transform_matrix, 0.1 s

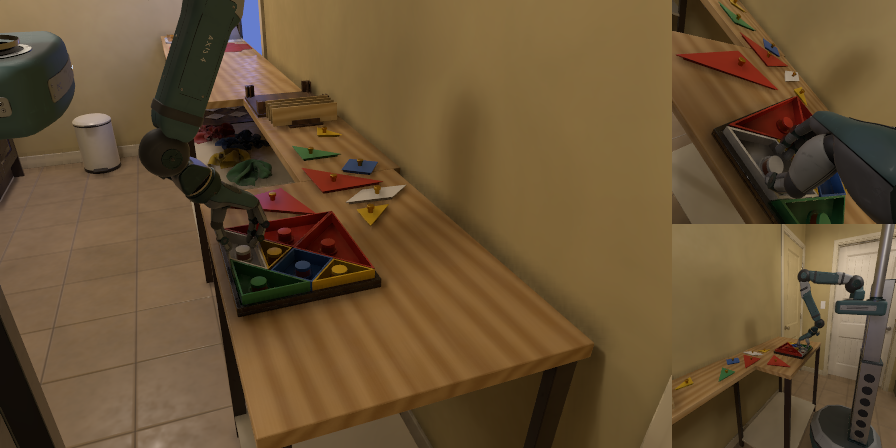R 368 96 50, 0 0 -100, 97 25 0, 30, tips 15 23 124, 22 68 126, 4 68 126. Base. Camera 266 -731 532, 29 83 -48, 94 -34 -1
matrix: -0.248 0.969 -0.002 0.368 0.969 0.248 0.003 0.096 0.003 -0.002 -1.000 0.050; gripper: 0.030; thumb: 0.015 0.023 0.124; index: 0.022 0.068 0.126; middle: 0.004 0.068 0.126
base: 0.000 0.000 0.000

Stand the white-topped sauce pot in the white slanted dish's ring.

matrix: -0.249 0.968 -0.002 0.367 0.968 0.249 0.004 0.096 0.005 -0.001 -1.000 0.061; gripper: 0.032; thumb: 0.015 0.021 0.124
